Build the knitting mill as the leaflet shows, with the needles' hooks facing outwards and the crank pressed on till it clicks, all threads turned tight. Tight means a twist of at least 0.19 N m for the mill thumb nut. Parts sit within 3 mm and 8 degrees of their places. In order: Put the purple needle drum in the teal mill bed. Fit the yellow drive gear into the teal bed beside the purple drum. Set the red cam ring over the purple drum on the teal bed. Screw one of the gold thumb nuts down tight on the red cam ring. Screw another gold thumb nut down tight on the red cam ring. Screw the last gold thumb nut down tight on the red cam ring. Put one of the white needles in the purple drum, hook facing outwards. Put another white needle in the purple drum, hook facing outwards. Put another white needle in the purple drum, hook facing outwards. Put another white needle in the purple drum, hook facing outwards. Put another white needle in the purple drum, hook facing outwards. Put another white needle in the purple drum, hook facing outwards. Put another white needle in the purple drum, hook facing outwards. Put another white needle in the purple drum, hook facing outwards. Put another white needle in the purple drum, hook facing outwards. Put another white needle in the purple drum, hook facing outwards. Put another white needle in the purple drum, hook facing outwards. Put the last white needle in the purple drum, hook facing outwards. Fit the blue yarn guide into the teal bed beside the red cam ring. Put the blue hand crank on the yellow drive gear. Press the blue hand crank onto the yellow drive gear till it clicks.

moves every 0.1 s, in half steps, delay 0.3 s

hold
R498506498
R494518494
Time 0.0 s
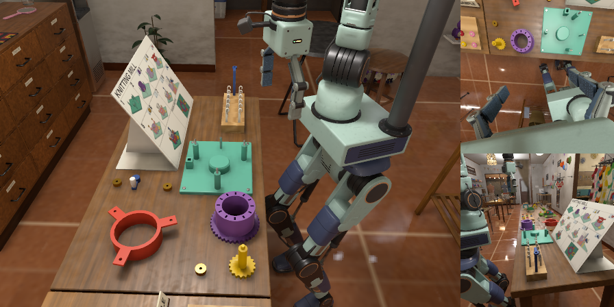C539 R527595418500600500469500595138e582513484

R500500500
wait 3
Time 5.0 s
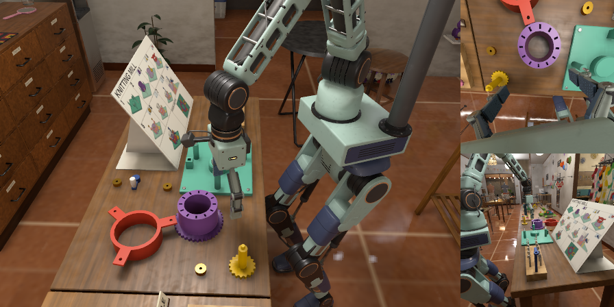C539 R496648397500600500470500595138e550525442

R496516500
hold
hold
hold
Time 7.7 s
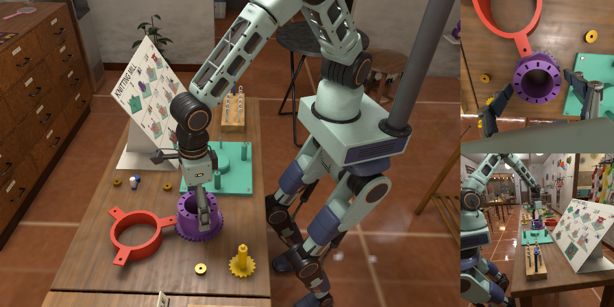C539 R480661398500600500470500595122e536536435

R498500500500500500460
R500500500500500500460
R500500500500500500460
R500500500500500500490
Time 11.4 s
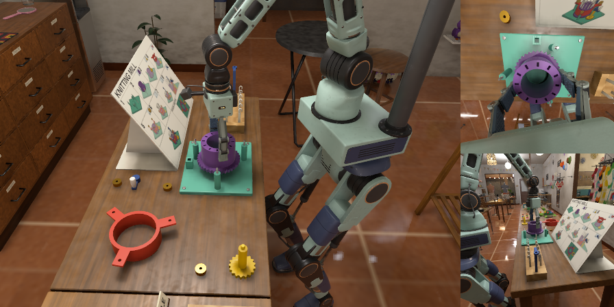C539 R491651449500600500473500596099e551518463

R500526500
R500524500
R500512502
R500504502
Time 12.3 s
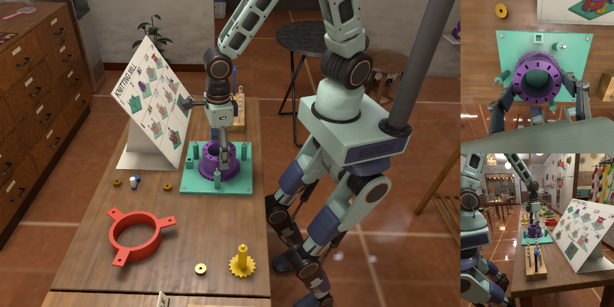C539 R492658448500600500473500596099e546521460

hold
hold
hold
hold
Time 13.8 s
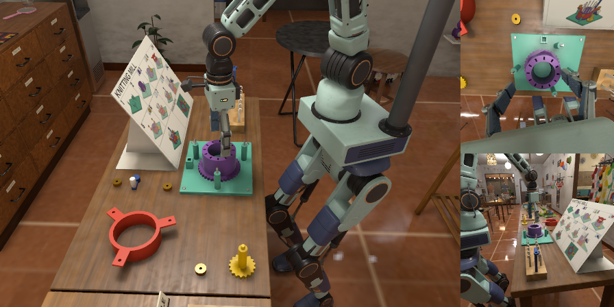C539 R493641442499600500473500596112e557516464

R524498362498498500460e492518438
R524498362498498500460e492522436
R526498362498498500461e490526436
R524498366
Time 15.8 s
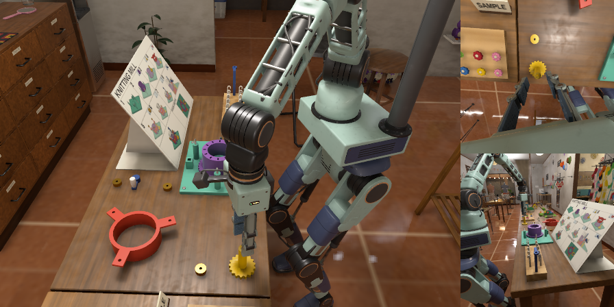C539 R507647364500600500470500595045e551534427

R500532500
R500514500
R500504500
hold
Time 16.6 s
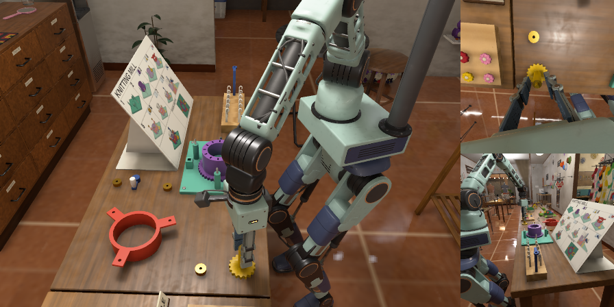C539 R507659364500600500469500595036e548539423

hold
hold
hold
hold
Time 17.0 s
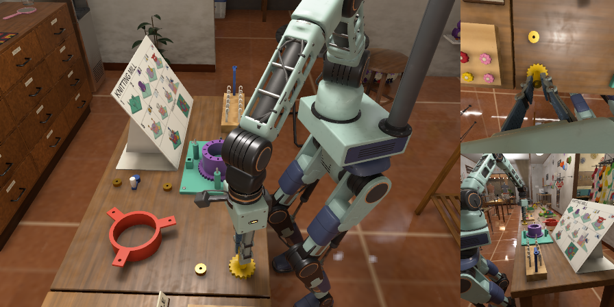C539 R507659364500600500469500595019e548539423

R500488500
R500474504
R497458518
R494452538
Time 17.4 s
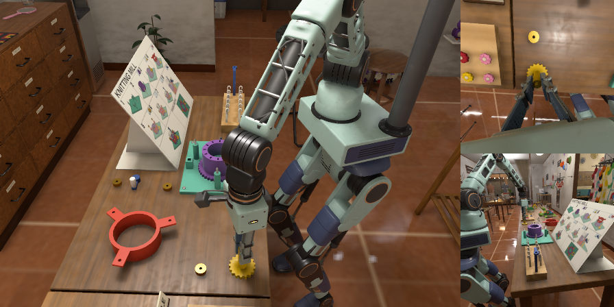C539 R507659364500600500469500595018e548539423

R490456567500502500500
R487464591
R486468607
R485466619502502498500
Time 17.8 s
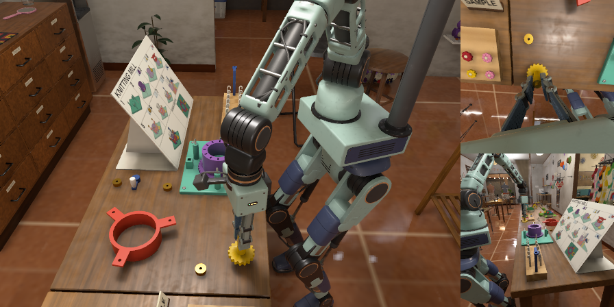C539 R506650370500600500470500595018e550534428

R483464623
R483464621502502500500
R483466617
R485470611
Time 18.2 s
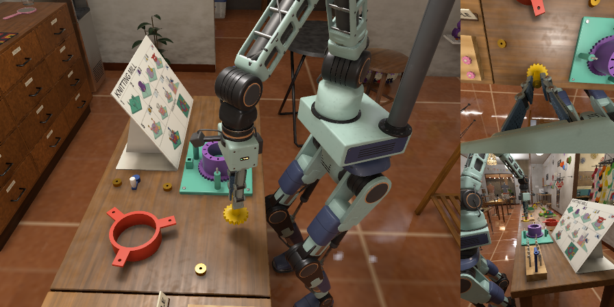C539 R503643394500600499471501596018e553524443

R486478601
R487488593502502500500
R484494605
R483498619502502500500
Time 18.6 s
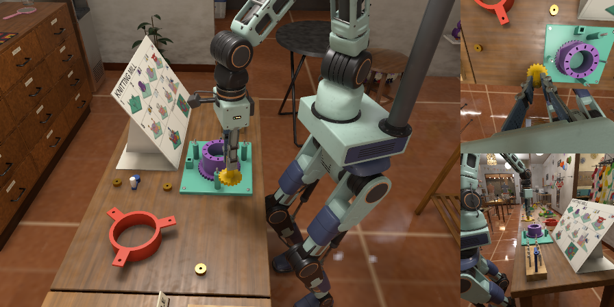C539 R499636419500600499472501596018e559517458

R482498627
R484498627502502500500
R485500613502502500500
R486504599
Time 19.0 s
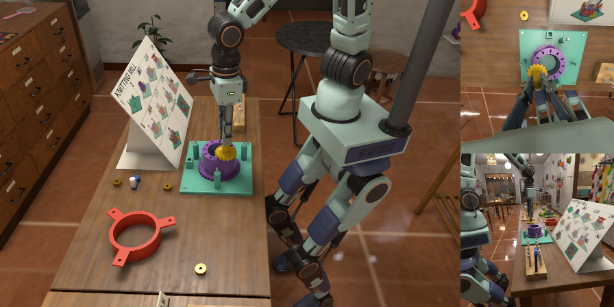C539 R496635443500600499473501596018e563515467

R489520579
R491536557
R496540532
R499530512
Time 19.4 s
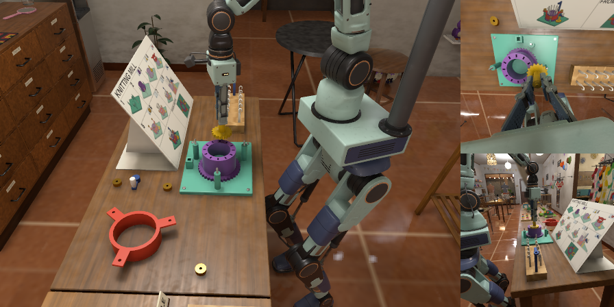C539 R493635466500600499474501596018e563514472

R500516502
hold
R500500500500502500500
hold
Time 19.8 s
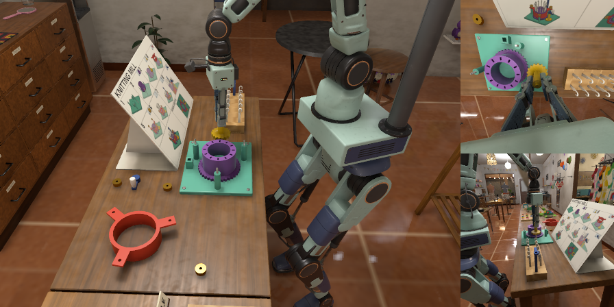C539 R492643472500600500474500596018e558515472

hold
R500506500
R500514500
R500522500
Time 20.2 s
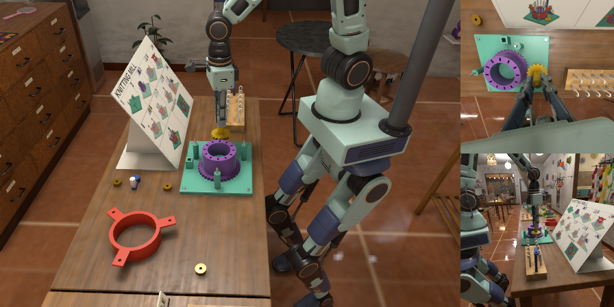C539 R492643472500600500474500597018e558515471

R500528500
R500538500e471510482
R500546500
R500540500
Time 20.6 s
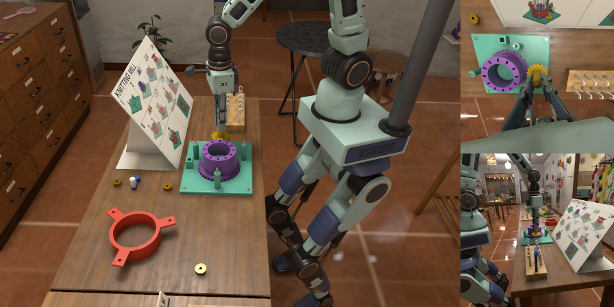C539 R492647471500600500474500597018e555516471

R500528500
R500512500
hold
hold
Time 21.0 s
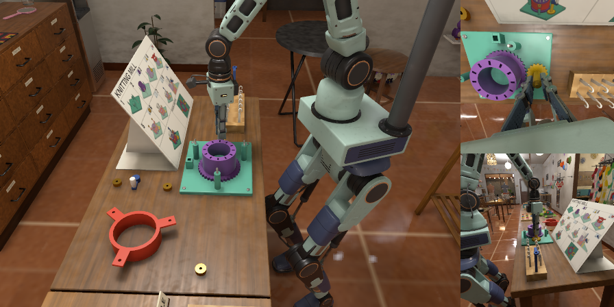C539 R492655471500600500475500597018e549518467

R500504500500500500515
hold
hold
hold
hold
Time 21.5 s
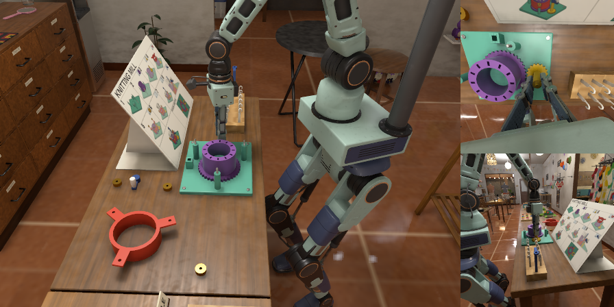C539 R492656471500600500475500597018e548519467

hold
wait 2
R500486500
R500472500
R500448498
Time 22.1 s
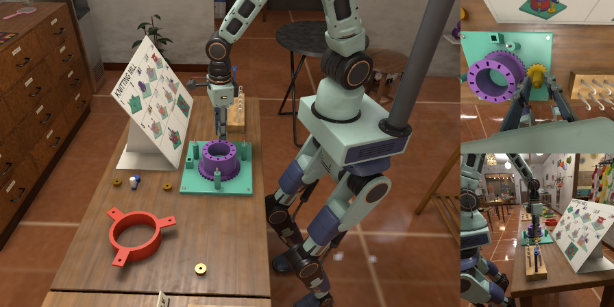C539 R492656471500600500475500597033e547519467

R498432494
R489434479
R476448459500498500540
R464476438500498500540
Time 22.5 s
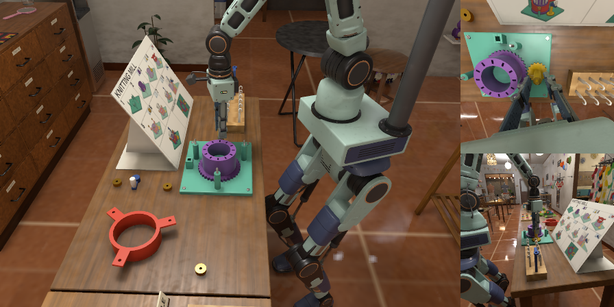C539 R492650471500600500475500597033e552517469

R457500422500498498540
R446514405500498498540
R437516392500496500540
R435518388500496502540
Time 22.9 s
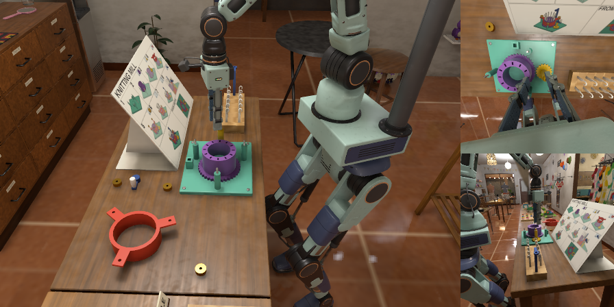C539 R488639463500600500474500597046e557516468

R435518386498496502540
R435518386498496500537
R435518386
R435520386498498502500
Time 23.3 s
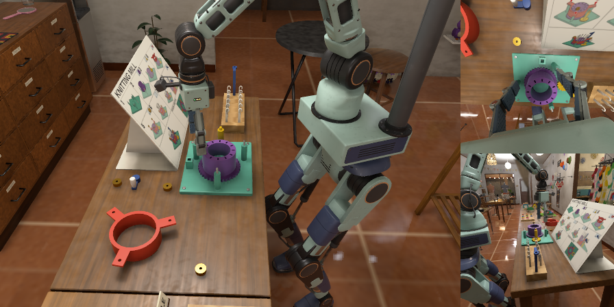C539 R475642441501600501472499596101e544522457

R433518384498496502500
R435518386498496502500
R437518392498496502500
R444518403
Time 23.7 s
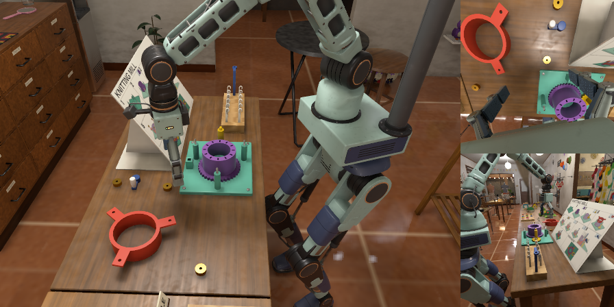C539 R461646416501600501470500595138e532534444

R453522419498498502500
R466538442
R478552463
R487548483
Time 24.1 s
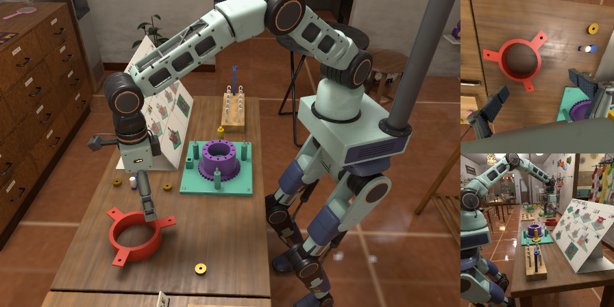C539 R448650393501600501467500595138e520552432

R494534496
R498516502
hold
hold
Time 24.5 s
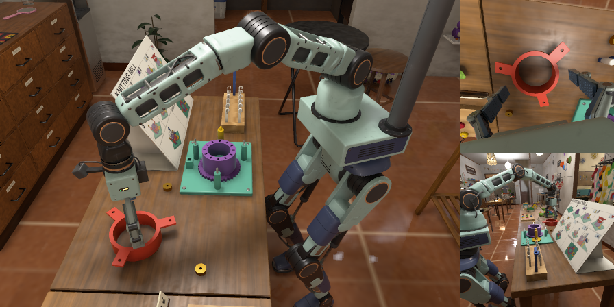C539 R443659384501600501467500594138e515566427

hold
hold
R500506496500498500500
R498514492
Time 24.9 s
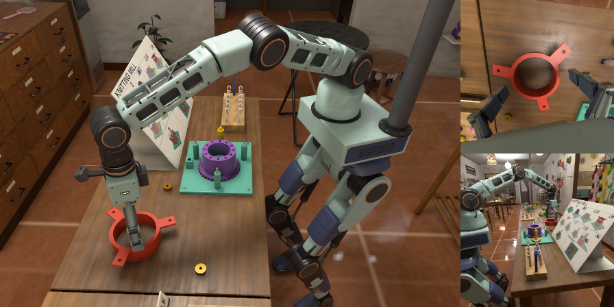C539 R443661384500600500467500594138e515566427

R498524492500498500500
R500530496
R500528498
R500522500
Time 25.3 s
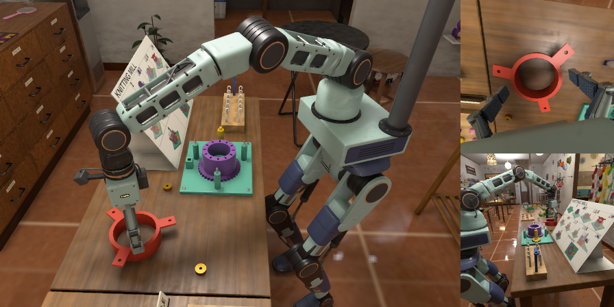C539 R442663383500600500466500594138e514568427

R500512500
hold
R500500500
R500500500500500500460
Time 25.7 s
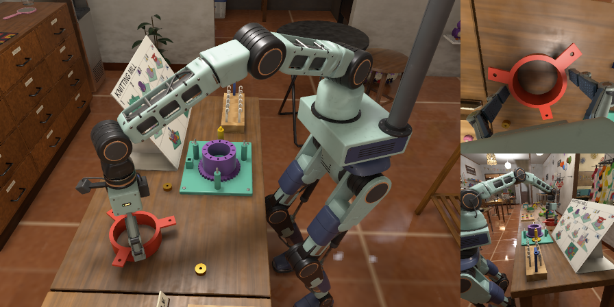C539 R442668383500600500466500594138e513571426

R500500500500500500460
R500500500500500500460
R500500500500500500460
R500500500500500500460
R500500500500500500490
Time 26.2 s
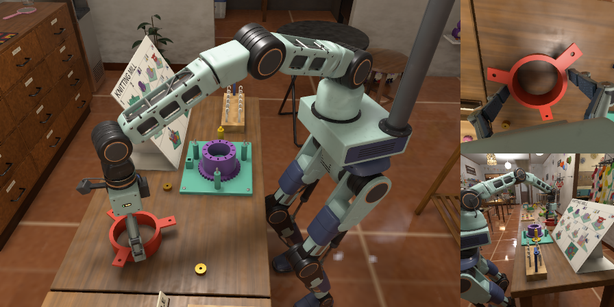C539 R442668383500600500466500594133e513571426

R500500500500500500490
R500500500500500500490
hold
hold
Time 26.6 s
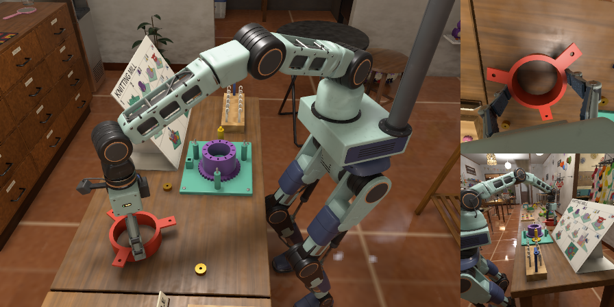C539 R442668383500600500466500594119e513571426

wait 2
R500488500
R500476502
R511458513500498500500
R524450531e529436510
R539450552500496500500
R552460571500496500500
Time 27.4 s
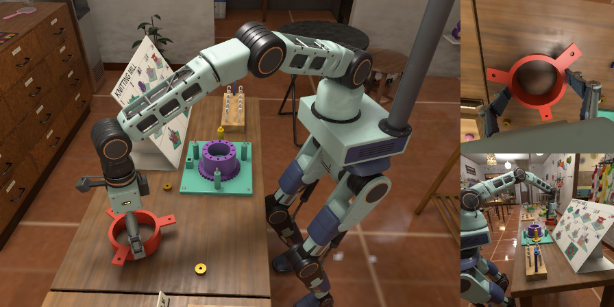C539 R442666383500600500466500594119e514570426

R563464584500496498500
R574462596502494498500
R576460598502494498500
R576460598502494498500
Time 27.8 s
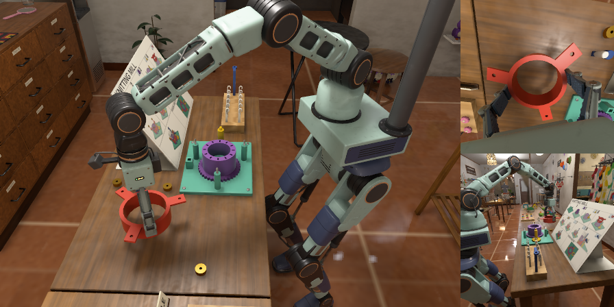C539 R450657393499600499463500593119e521552431

R570464592502494498500
R565466586502494498500
R567466588502494498500
R569466590502494498500
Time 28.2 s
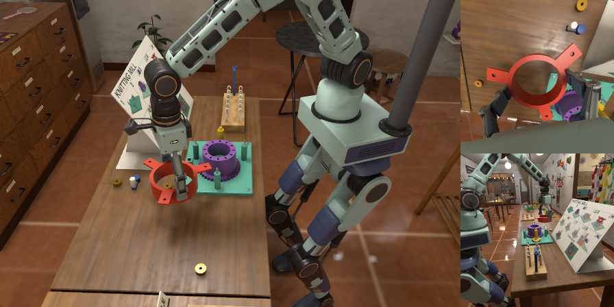C539 R466649414499600499459501591119e534532444

R563472584502494498500
R552484571
R544506558502496498500
R535528546
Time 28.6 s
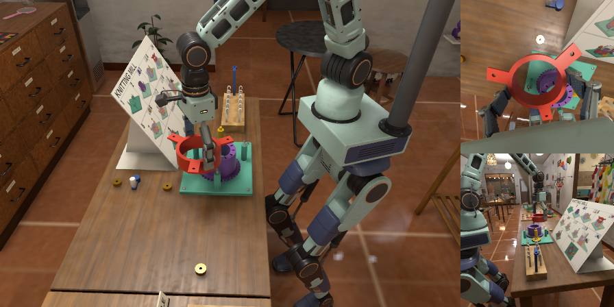C539 R481642433499600499455501589119e548521457

R520534529
R507528512
R502516504
hold
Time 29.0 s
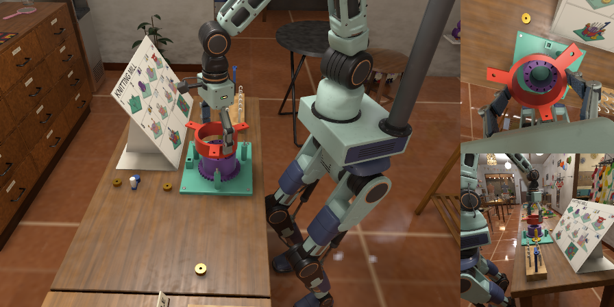C539 R491643446500600499452501588119e555517464

hold
hold
hold
R500504500
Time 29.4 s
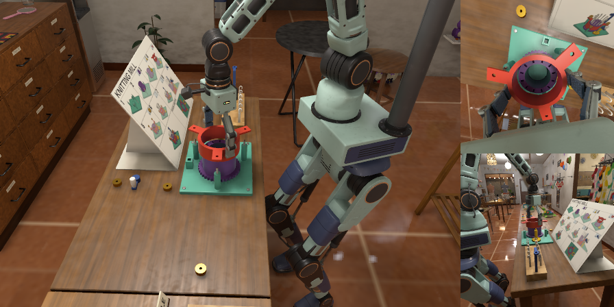C539 R492647447500600500452500588119e554517464

R500508502
R500510502
R500510502
hold
hold
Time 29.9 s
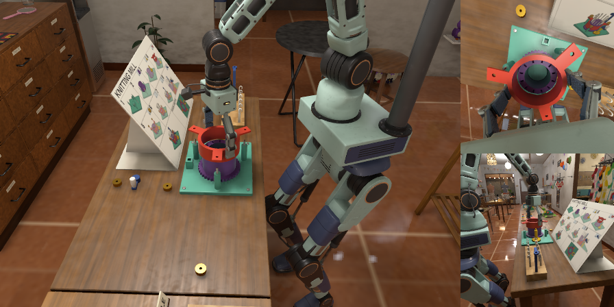C539 R492648448500600500452500588119e553518463

hold
R498512500
R498526500
R500540500
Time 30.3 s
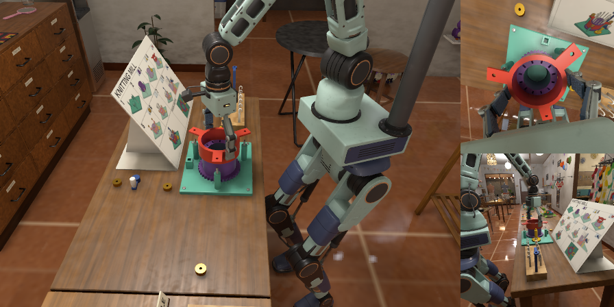C539 R492649448500600500452500588119e552518463

R500544500
R502540502
R500528502
R500514502
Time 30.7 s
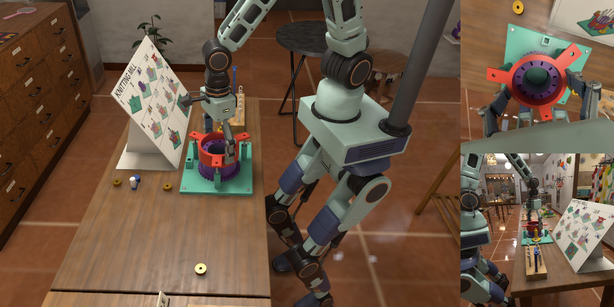C539 R491654448500600500452501588119e549519461

R500504500
hold
hold
R500502500500500500512
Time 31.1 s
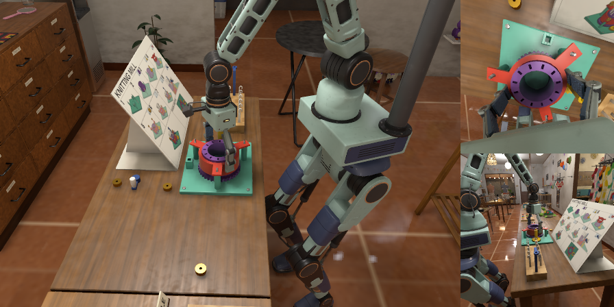C539 R491660448500600500452500588119e544522459

hold
hold
hold
hold
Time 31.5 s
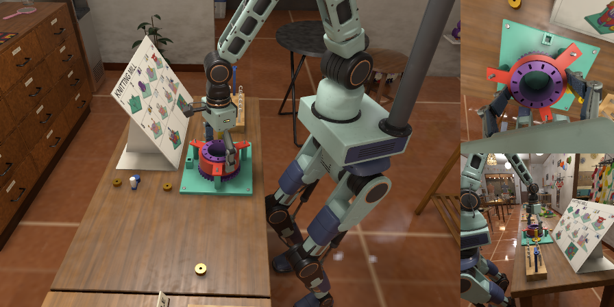C539 R492661448500600500452500588124e544522459

hold
R500490500
R500476500
R500458500
R500448500
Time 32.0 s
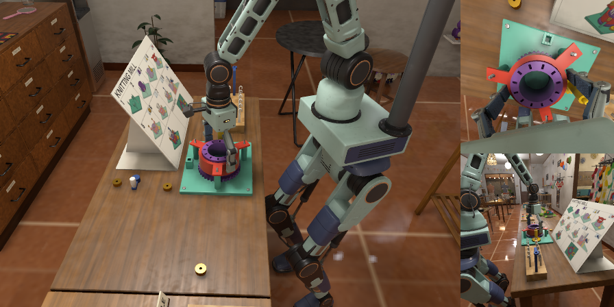C539 R492661448500600500452500588131e544522459

R500456500
R500472500
R500488498
R500496500
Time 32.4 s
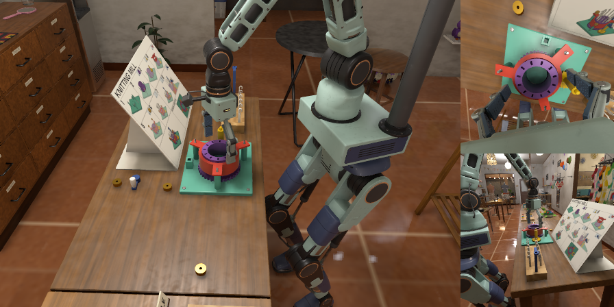C539 R491651448500600500452500588131e550519462

hold
hold
hold
B501502500
B502506500
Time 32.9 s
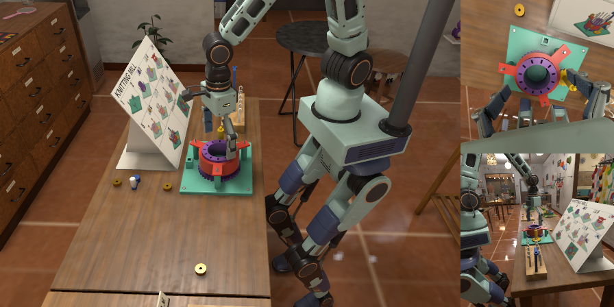C539 R492649448500600500452500588131e552518463

B503510500
B503514500
B504518500
B506522500
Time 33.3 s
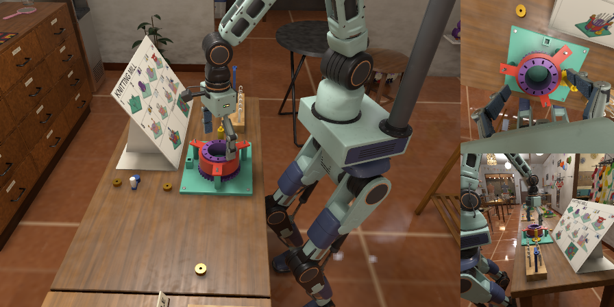C539 R491649446500600500452500588131e552518462

B507525500
B508528500
B509531500
B509532500
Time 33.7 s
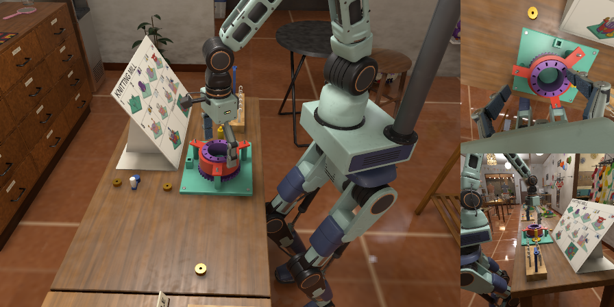C539 R492649438500600500452500588131e553518454

B509535500
B510536500
B511538500
B511539500
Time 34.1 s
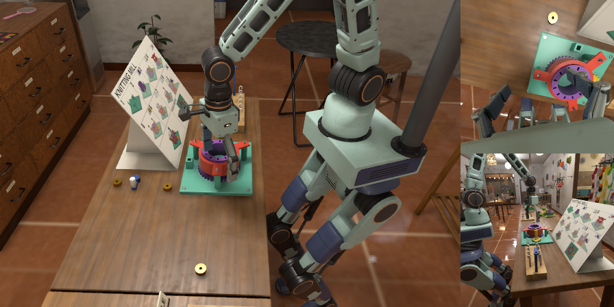C539 R492649424500600500452500588131e553518441

B510538500
B510538500
B511538500
B511537500
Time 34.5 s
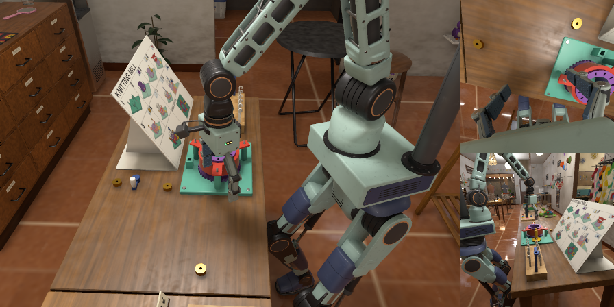C539 R493649407500600500452500588131e554518424

B509534500
B509533500
B508530500
B508527500
